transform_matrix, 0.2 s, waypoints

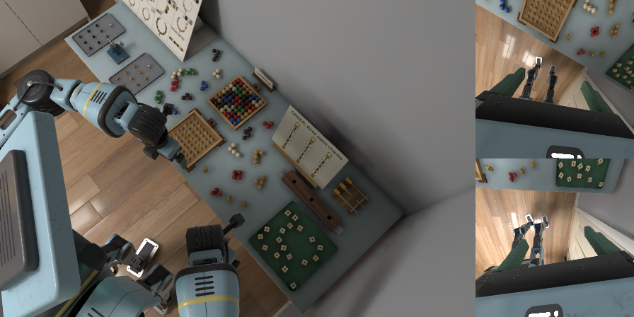R 274 -332 334, 0 0 -100, 0 -100 0, 110. L 425 -54 293, 0 0 -100, 0 -100 0, 110. Base. Camera 246 -455 1310, 26 20 -94, 55 -84 -3
right matrix: 1.000 -0.002 0.005 0.274 -0.002 -1.000 0.001 -0.332 0.005 -0.001 -1.000 0.334; gripper: 0.110
left matrix: 1.000 0.001 0.003 0.425 0.001 -1.000 0.001 -0.054 0.003 -0.001 -1.000 0.293; gripper: 0.110
base: 0.000 0.000 0.000

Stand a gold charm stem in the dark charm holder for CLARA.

right matrix: 1.000 -0.002 0.001 0.278 -0.002 -1.000 0.000 -0.331 0.001 0.000 -1.000 0.333
left matrix: 1.000 0.001 0.000 0.429 0.001 -1.000 0.000 -0.053 0.000 0.000 -1.000 0.292
base: 0.028 0.004 0.003
